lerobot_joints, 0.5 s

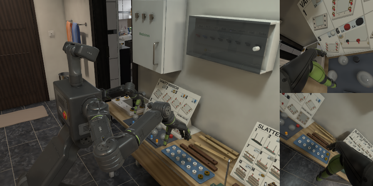R joints 92 112 -76 128 -91 69 -162, 321 -443 207, -1 0 -100, 100 -1 -1, 96, tips 15 -12 123, 21 106 124, 4 106 125, -13 107 122, -28 104 102. L joints 52 25 -54 110 21 -112 76, 500 127 84, 0 0 -100, -90 -43 0, 96, tips 15 12 123, 24 -106 124, 6 -106 126, -10 -40 66, -21 -39 60. Torso joints 355. Base. Camera -329 -1118 831, 51 77 -38, 83 -56 0
{"right_j1.pos": 92.1, "right_j2.pos": 111.6, "right_j3.pos": -75.7, "right_j4.pos": 127.8, "right_j5.pos": -91.5, "right_j6.pos": 68.6, "right_j7.pos": -161.5, "right_grip.pos": 100, "right_thumb_x.pos": 15.0, "right_thumb_y.pos": -12.0, "right_thumb_z.pos": 123.1, "right_index_x.pos": 21.1, "right_index_y.pos": 105.7, "right_index_z.pos": 124.2, "right_middle_x.pos": 4.0, "right_middle_y.pos": 106.2, "right_middle_z.pos": 125.3, "right_ring_x.pos": -12.5, "right_ring_y.pos": 106.7, "right_ring_z.pos": 121.6, "right_little_x.pos": -28.2, "right_little_y.pos": 104.4, "right_little_z.pos": 102.2, "left_j1.pos": 52.3, "left_j2.pos": 25.1, "left_j3.pos": -54.1, "left_j4.pos": 110.3, "left_j5.pos": 21.0, "left_j6.pos": -111.9, "left_j7.pos": 76.2, "left_grip.pos": 100, "left_thumb_x.pos": 15.1, "left_thumb_y.pos": 11.8, "left_thumb_z.pos": 122.9, "left_index_x.pos": 24.0, "left_index_y.pos": -106.2, "left_index_z.pos": 124.1, "left_middle_x.pos": 5.9, "left_middle_y.pos": -106.5, "left_middle_z.pos": 125.6, "left_ring_x.pos": -9.5, "left_ring_y.pos": -40.3, "left_ring_z.pos": 65.6, "left_little_x.pos": -21.4, "left_little_y.pos": -39.2, "left_little_z.pos": 59.8, "t1.pos": 354.6, "forward.pos": 0.0, "left.pos": 0.0, "turn_left.pos": 0.0}

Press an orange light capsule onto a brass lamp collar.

{"right_j1.pos": 92.1, "right_j2.pos": 111.6, "right_j3.pos": -75.7, "right_j4.pos": 127.9, "right_j5.pos": -91.5, "right_j6.pos": 68.6, "right_j7.pos": -161.4, "right_grip.pos": 100, "right_thumb_x.pos": 14.9, "right_thumb_y.pos": -11.9, "right_thumb_z.pos": 123.1, "right_index_x.pos": 21.1, "right_index_y.pos": 105.6, "right_index_z.pos": 124.3, "right_middle_x.pos": 3.9, "right_middle_y.pos": 106.2, "right_middle_z.pos": 125.3, "right_ring_x.pos": -12.6, "right_ring_y.pos": 106.7, "right_ring_z.pos": 121.6, "right_little_x.pos": -28.2, "right_little_y.pos": 104.3, "right_little_z.pos": 102.2, "left_j1.pos": 69.9, "left_j2.pos": 13.7, "left_j3.pos": -80.0, "left_j4.pos": 110.4, "left_j5.pos": 37.4, "left_j6.pos": -115.2, "left_j7.pos": 105.6, "left_grip.pos": 100, "left_thumb_x.pos": 15.2, "left_thumb_y.pos": 11.9, "left_thumb_z.pos": 122.8, "left_index_x.pos": 23.9, "left_index_y.pos": -106.3, "left_index_z.pos": 124.4, "left_middle_x.pos": 5.9, "left_middle_y.pos": -106.7, "left_middle_z.pos": 125.6, "left_ring_x.pos": -9.6, "left_ring_y.pos": -40.1, "left_ring_z.pos": 64.8, "left_little_x.pos": -21.3, "left_little_y.pos": -39.2, "left_little_z.pos": 59.1, "t1.pos": 354.8, "forward.pos": -0.2, "left.pos": 0.1, "turn_left.pos": 0.0}
